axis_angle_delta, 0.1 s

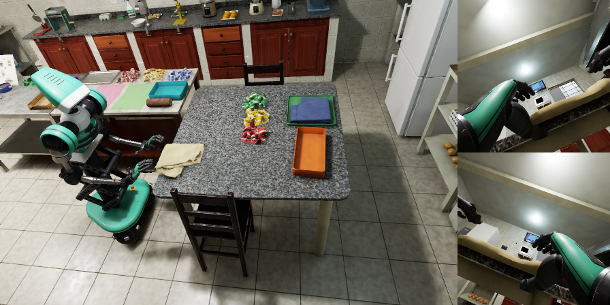R 516 -100 795, 92 37 -14, 15 -1 99, 76, tips 15 1 124, 21 92 125, 4 92 125, -13 93 122, -28 94 107. L 520 92 800, 92 -38 -12, -13 0 -99, 76, tips 15 -1 124, 21 -92 125, 3 -92 126, -13 -93 122, -27 -91 109. Base. Camera 1386 -1345 2109, -19 71 -68, 98 15 -13

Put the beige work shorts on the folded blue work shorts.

right position: 1.9 0.1 -0.1; rotation: -0.14 0.98 0.16 0.2; gripper: 7.6; thumb: 0.0 0.0 0.0; index: 0.0 0.0 0.0; middle: 0.0 0.0 0.0; ring: 0.0 -0.1 0.0; little: 0.0 -0.1 0.0
left position: 1.9 -0.1 -0.2; rotation: 0.33 0.94 0.00 0.7; gripper: 7.6; thumb: 0.0 0.0 0.0; index: 0.0 0.0 0.0; middle: 0.0 0.1 0.0; ring: 0.0 0.0 0.0; little: 0.0 -0.3 -0.1
base: 0.0 0.0 0.0
